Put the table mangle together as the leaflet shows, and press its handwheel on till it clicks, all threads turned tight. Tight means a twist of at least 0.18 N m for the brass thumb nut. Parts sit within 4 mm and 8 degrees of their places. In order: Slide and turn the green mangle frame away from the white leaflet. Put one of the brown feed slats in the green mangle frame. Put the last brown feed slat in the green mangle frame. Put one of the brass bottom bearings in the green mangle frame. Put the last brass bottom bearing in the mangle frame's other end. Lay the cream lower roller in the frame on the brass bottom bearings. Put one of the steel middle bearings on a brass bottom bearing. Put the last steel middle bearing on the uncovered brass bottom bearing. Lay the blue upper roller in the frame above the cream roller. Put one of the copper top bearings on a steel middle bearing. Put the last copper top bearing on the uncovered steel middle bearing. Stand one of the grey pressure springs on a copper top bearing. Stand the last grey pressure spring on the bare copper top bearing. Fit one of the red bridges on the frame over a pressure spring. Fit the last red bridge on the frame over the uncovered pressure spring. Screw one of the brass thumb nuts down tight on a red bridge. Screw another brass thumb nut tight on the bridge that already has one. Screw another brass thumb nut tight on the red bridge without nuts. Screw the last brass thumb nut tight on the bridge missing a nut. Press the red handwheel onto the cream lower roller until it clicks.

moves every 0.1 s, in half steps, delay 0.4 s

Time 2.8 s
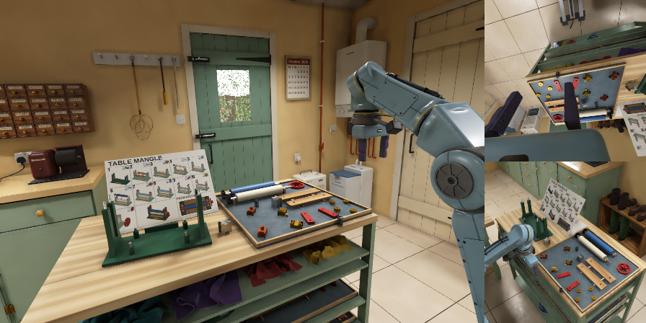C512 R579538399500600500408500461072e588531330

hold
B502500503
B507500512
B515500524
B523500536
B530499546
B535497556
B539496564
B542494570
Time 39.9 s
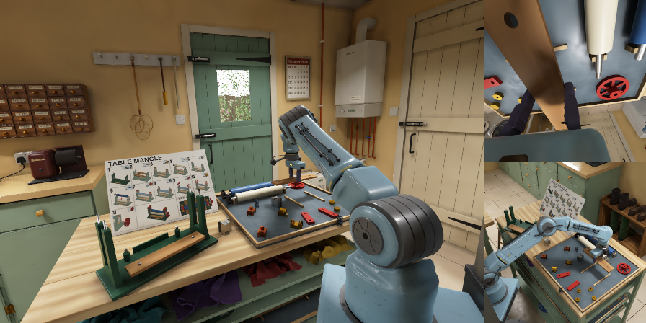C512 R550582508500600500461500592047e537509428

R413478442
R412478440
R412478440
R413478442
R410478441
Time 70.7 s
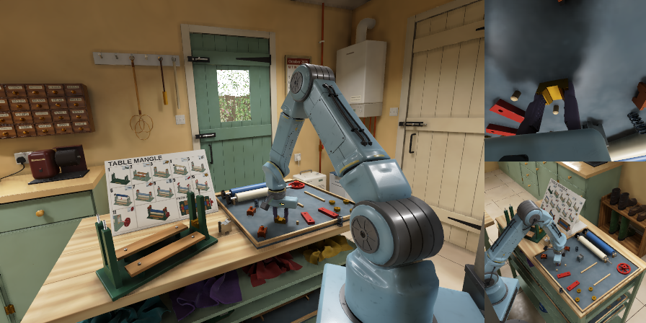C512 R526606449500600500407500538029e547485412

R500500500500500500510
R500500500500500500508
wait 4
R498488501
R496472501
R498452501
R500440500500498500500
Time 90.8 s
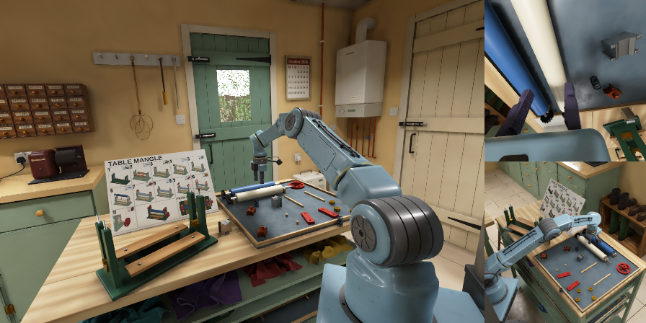C512 R516586506500600500539500408051e547515433

R500508500
R502518501
R504534501
R505548503e512524513
R503554503e510528514
R502550501
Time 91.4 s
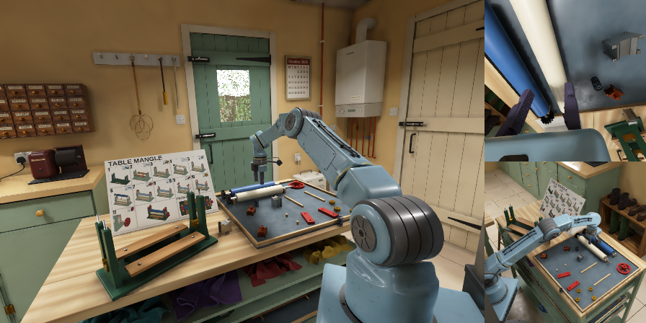C512 R517588506500600500538500408051e547515434

R498538499
R498524501
R501512502
R499502504
hold
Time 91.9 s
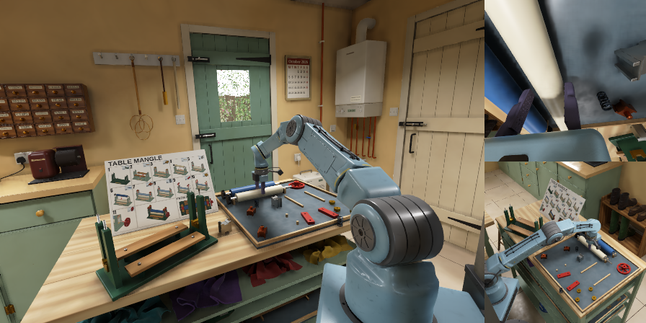C512 R517600507500600500538500408051e548521436

hold
R500500500501500502460
R500500500501500502460
R500500500500500500460
R498500501500500500460
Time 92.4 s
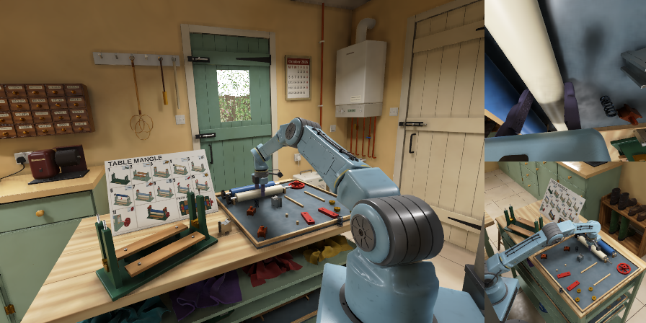C512 R517602507500600500538500408051e548523437

hold
hold
hold
hold
R500486500
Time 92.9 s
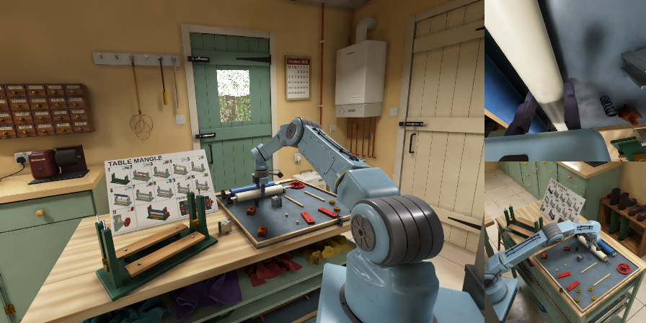C512 R517602507500600500538500408041e548523437

R500468500
R500432500500502500500
R501400502500508500500
R501380502502524501500
R500372500502538501500
R494378493500546500500
R484392486500548500500
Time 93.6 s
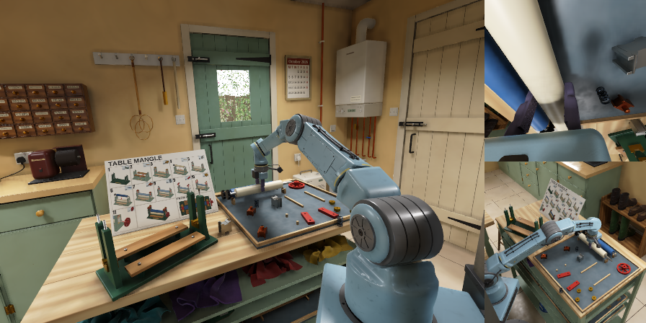C512 R517586507500600499534499406041e547517435

R472408472500550500500
R462420456500552500500
R445434440502558499500
R431446427502564499500
R423460419500568500500
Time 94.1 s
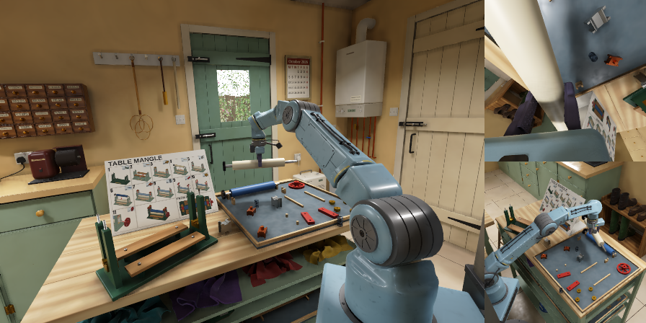C512 R513558502500600499488499401041e543506428

R423472417500570500500
R425478418502570499500
R425480418502570499500e467464445
R423482417500570500500e466470447
R425484418500568500500e464474447
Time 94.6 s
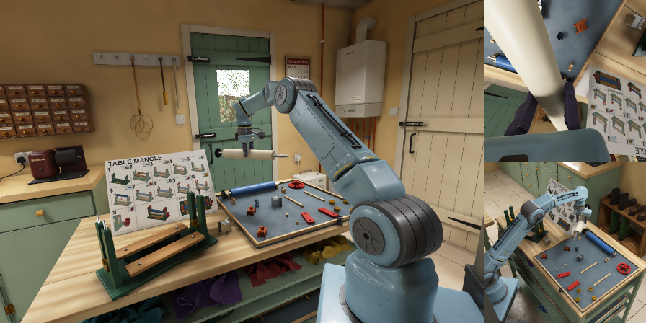C512 R495548484500600499436499423041e534490413

R425482418499570498500
R425482416499570498500
R419482412500570500500
R417480410502568499500
R416480408499566498500
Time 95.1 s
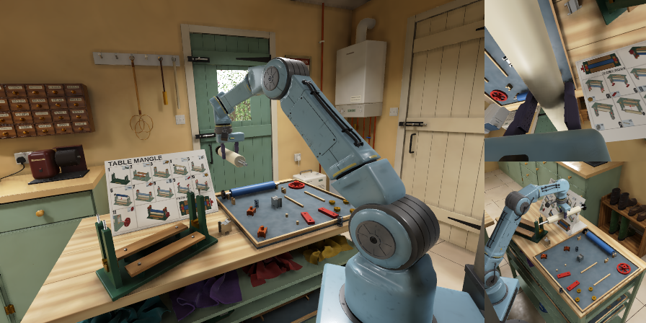C512 R473544459500600500401500488041e524482398

R417482410499562498500
R417482410500558500500
R416484408500552500500
R419494412500538500500
R426506420500522500500
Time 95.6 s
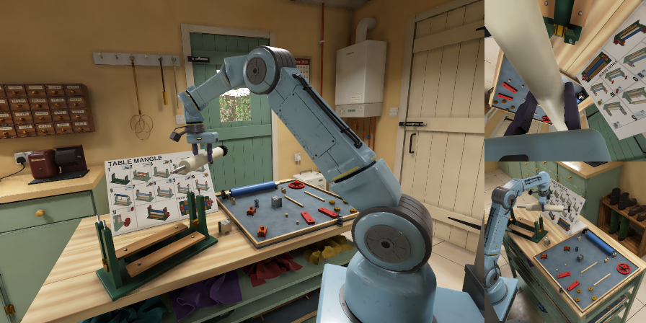C512 R452540437500600500410500544041e512480383

R439520433499510498500
R453532446
R465548460
R476560471
R485582483
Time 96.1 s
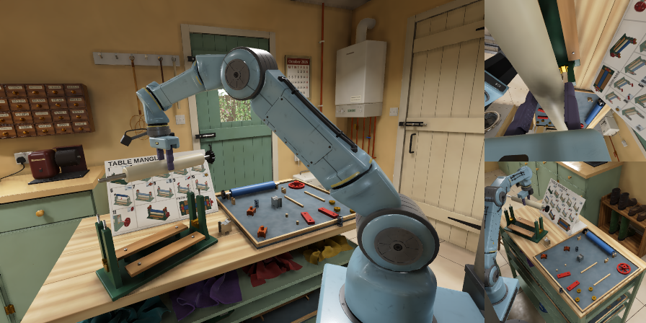C512 R431541414500600500429499570041e501483372

R494600491500500500500e480522509
R499606496
R504592499
R504566501
R502538501
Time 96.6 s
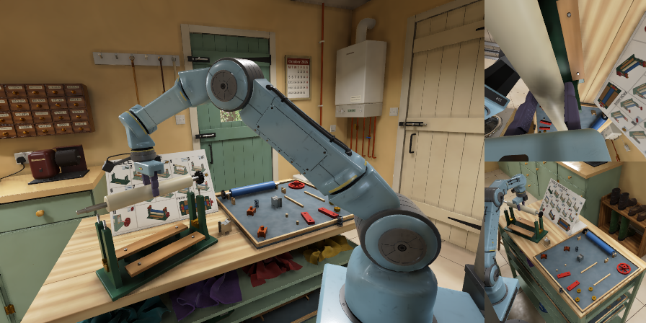C512 R424565407499600500429499570041e494489370

R502512501
hold
hold
R502494499499500498500
hold
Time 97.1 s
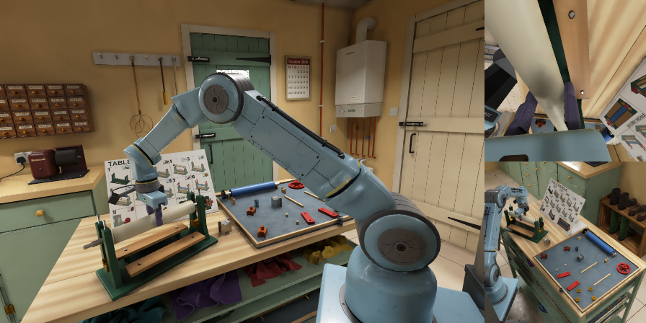C512 R424579407499600500429499570041e490494372

hold
R500506500
R500518500
R502532499499502498500
R502538499
R501532498
R501524498499500498500
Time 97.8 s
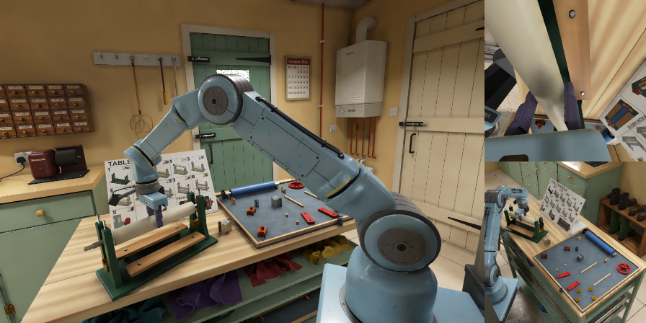C512 R424581407500600500429500570041e489495372

R502516499
R500514500
R500512500
R502510499
R502504499
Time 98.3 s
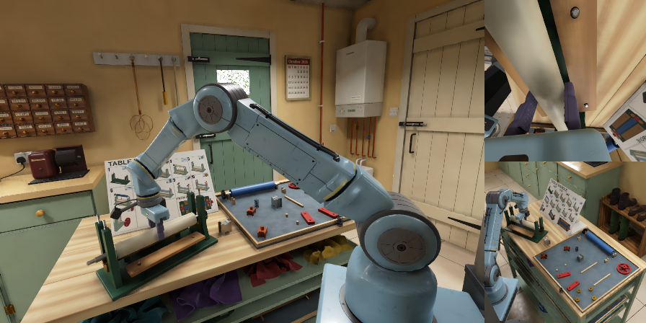C512 R424590407500600500429500571041e486499373

hold
hold
R500502500500500500510
R500502500500500500509
hold
hold
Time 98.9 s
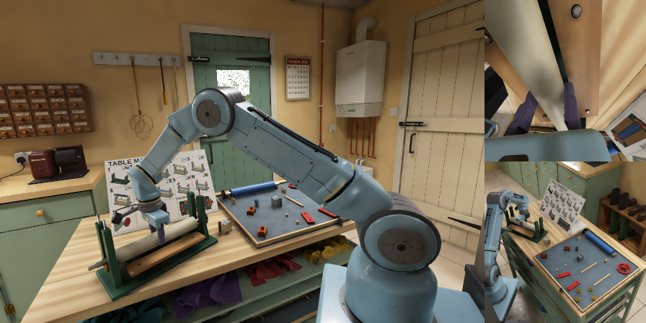C512 R424593407500600500429500571041e486500373

hold
hold
R500486500
R499470502500500500486
R499442502
R505420503500504500500
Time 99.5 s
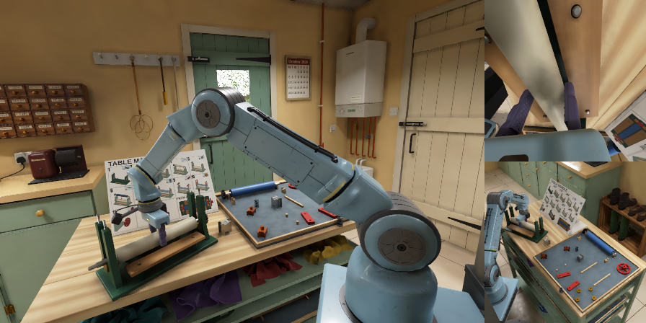C512 R424593407500600500429500571050e485500373

R518410506505510503500
R534418512508518506500
R556428518510526508500
R580440523511530510500e571430479
R599458524513532511500e581428477
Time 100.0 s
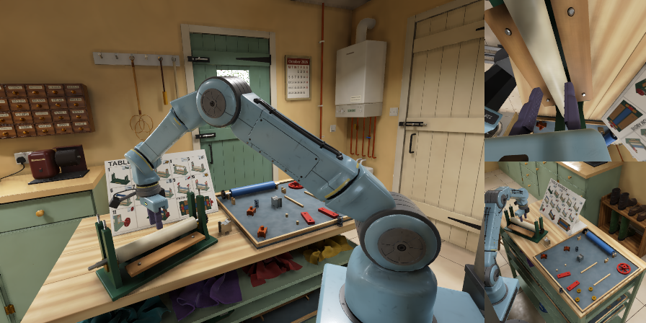C512 R426577408499600502432498573036e491492371

R615474528514536513500
R616488524512540515500
R616498526513542517500
R619506529514542521500
R618512531514544523500
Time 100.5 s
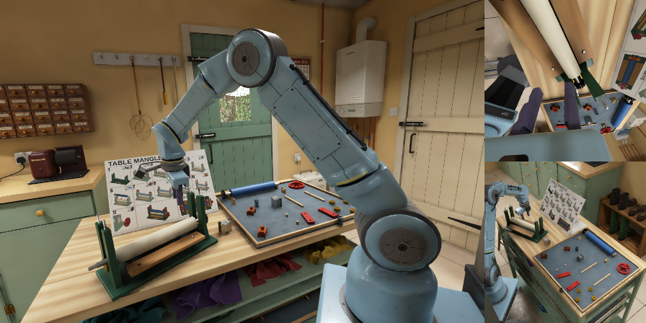C512 R452562415490598515460482590036e511474364

R613516539513546526500
R607518545511544526500
R579514541507534521500
R549510531506522515500
R533508524503516512500
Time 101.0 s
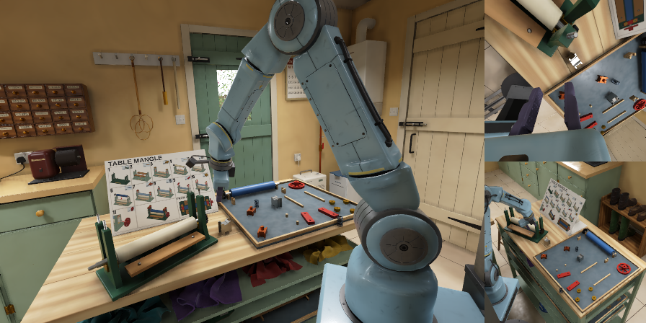C512 R481565423480593532500468595036e529463359

R536506526503516512500
R534506526504518514500
R531508525504516514500
R527508526503514512500
R525506526503512510500
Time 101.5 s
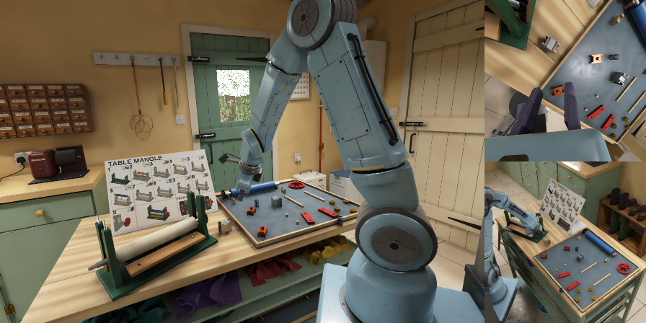C512 R496567432475587542528465590036e537462364

R523506525501512510500
R523506525501512512500
R523504525503512512500
R524504527503512512500
R526508530501512512500
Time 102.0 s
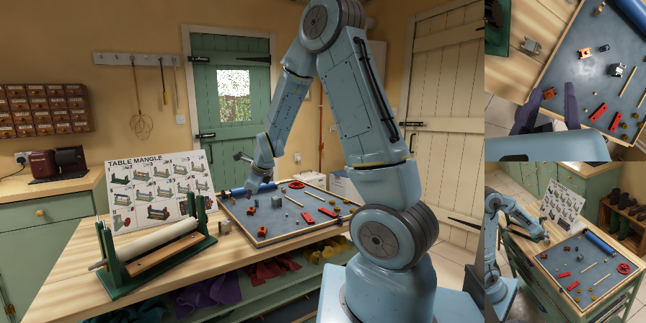C512 R504569439471583547543467584036e545462373

R533508539502514516500
R536508544503516518500
R537508546503518518500
R538512550503518520500
R549514562502522524500
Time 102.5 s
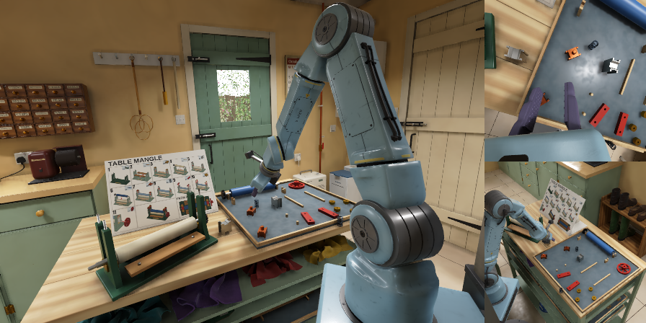C512 R511571447467578553557472577036e556465383

R560516573503524528500
R568524577502522531500
R572530576501520529500e617568561
R560536563502516522500e605572553
R542542549502512516500e578568546
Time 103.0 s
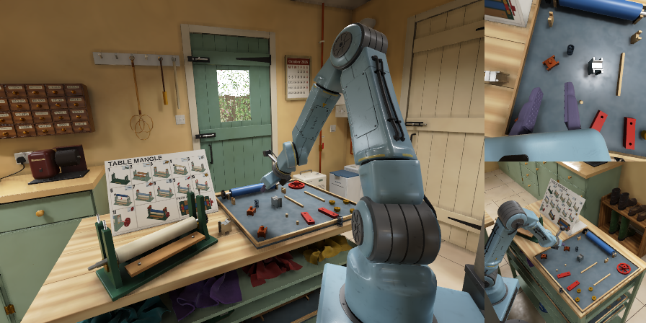C512 R524574463463570561576485563036e574472397

R521538534500506508500
R507530521501502504500
R503518510
hold
R500500500
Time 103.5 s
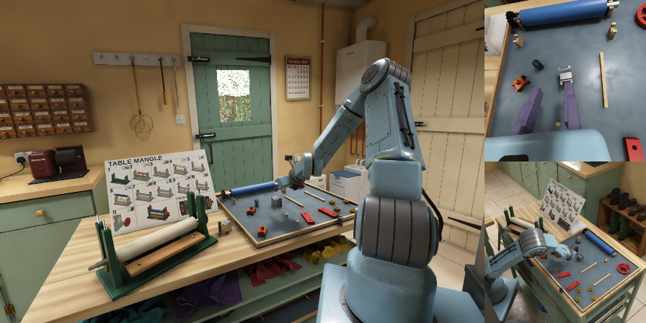C512 R537585479459562567585500553036e597489410

hold
hold
hold
R499512502
R496526509
R492542519
